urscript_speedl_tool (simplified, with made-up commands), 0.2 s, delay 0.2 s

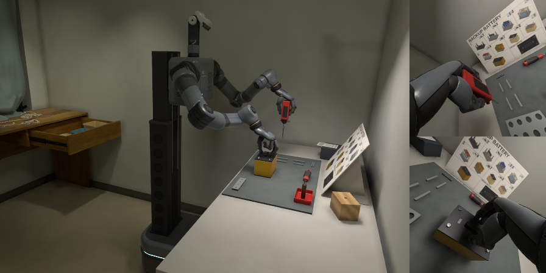R 332 493 1460, 3 100 1, 92 -2 -38, 38, tips 17 18 123, 26 73 125, 6 73 125, -13 40 62. L 465 329 1678, 2 100 -1, -96 2 27, 36, tips 13 -21 123, 26 -72 125, 6 -75 125, -14 -67 121. Base. Camera 613, 1 28 96, 100 -3 0

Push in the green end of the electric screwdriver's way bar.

right: speedl(in_tool([-0.043, -0.043, -0.118, 0.02, 0.34, 0.05]), a=5)
right: rq_move(22)
right: set_thumb([0.000, -0.041, 0.002])
right: set_index([0.000, 0.047, 0.002])
right: set_middle([0.000, 0.046, 0.002])
right: set_ring([0.001, 0.000, 0.005])
left: speedl(in_tool([0.217, 0.052, -0.008, 0.03, 0.00, 0.53]), a=5)
left: rq_move(200)
left: set_thumb([0.000, 0.000, 0.000])
left: set_index([0.000, 0.000, 0.000])
left: set_middle([0.000, 0.000, 0.000])
left: set_ring([0.000, 0.000, 0.000])
set_base([0.000, 0.000, 0.00])
